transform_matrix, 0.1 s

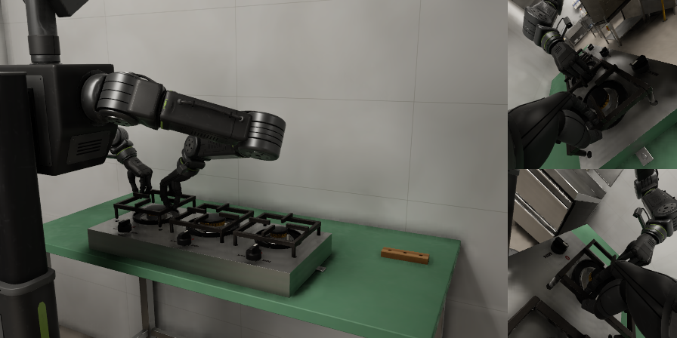R 347 -104 115, 0 0 -100, -1 100 0, 5, tips 13 29 104, 19 47 105, 6 46 105, -9 36 47, -18 35 42. L 392 57 116, 0 0 -100, -1 100 0, 5, tips 12 -31 104, 19 -48 106, 5 -48 105, -8 -35 47, -19 -35 43. Base. Camera -687 -935 521, 86 46 -22, 47 -88 -1
right matrix: -1.000 -0.011 0.001 0.347 -0.011 1.000 0.000 -0.104 -0.001 0.000 -1.000 0.115; gripper: 0.005; thumb: 0.013 0.029 0.104; index: 0.019 0.047 0.105; middle: 0.006 0.046 0.105; ring: -0.009 0.036 0.047; little: -0.018 0.035 0.042
left matrix: -1.000 -0.008 -0.001 0.392 -0.008 1.000 0.000 0.057 0.001 0.000 -1.000 0.116; gripper: 0.005; thumb: 0.012 -0.031 0.104; index: 0.019 -0.048 0.106; middle: 0.005 -0.048 0.105; ring: -0.008 -0.035 0.047; little: -0.019 -0.035 0.043
base: 0.000 0.000 0.000

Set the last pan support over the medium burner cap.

right matrix: -1.000 -0.013 0.001 0.348 -0.013 1.000 0.000 -0.104 -0.001 0.000 -1.000 0.104; gripper: 0.000; thumb: 0.015 0.051 0.095; index: 0.018 0.037 0.101; middle: 0.004 0.035 0.099
left matrix: -1.000 -0.010 -0.005 0.391 -0.010 1.000 -0.001 0.058 0.005 -0.001 -1.000 0.105; gripper: 0.000; thumb: 0.014 -0.052 0.095; index: 0.017 -0.036 0.101; middle: 0.004 -0.039 0.100; ring: -0.008 -0.035 0.048; little: -0.018 -0.035 0.043
